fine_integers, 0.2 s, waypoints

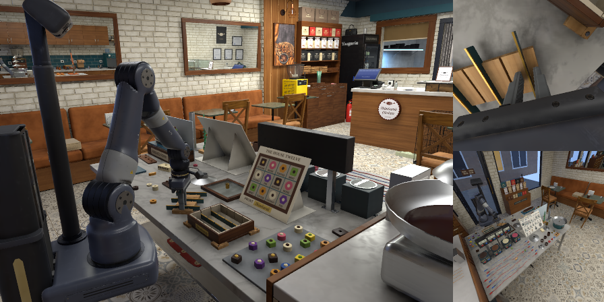R 337 222 31, 0 1 -100, -54 -84 -1, 20. Base. Camera 19 -913 561, 40 88 -26, 91 -42 -3
33692,22157,3093,-30084,8820,-26,1974,0,0,0

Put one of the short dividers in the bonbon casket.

33722,22141,3139,-30075,8817,-40,1474,12,-23,1
